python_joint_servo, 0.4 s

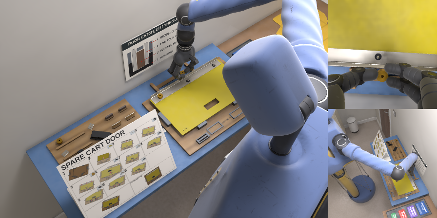R joints 90 66 -119 97 -61 -4 44, 658 -575 61, -1 0 -100, 25 97 0, 13, tips 0 -20 159, 15 13 159, -15 19 161. Torso joints 911. Base. Camera 17 407 1402, 36 -46 -81, -79 -62 1
arm.servo_j([1.565, 1.157, -2.081, 1.690, -1.065, -0.062, 0.772])
arm.gripper.move(0.013)
arm.move_thumb(0.000, -0.020, 0.159)
arm.move_index(0.015, 0.013, 0.159)
arm.move_middle(-0.015, 0.019, 0.161)
torso.move(0.911)
base.move(0.000, 0.000, 0.000)

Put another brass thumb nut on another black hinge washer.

arm.servo_j([1.561, 1.177, -2.079, 1.714, -1.064, -0.077, 0.773])
arm.gripper.move(0.000)
arm.move_thumb(0.000, -0.017, 0.158)
arm.move_middle(-0.015, 0.013, 0.158)
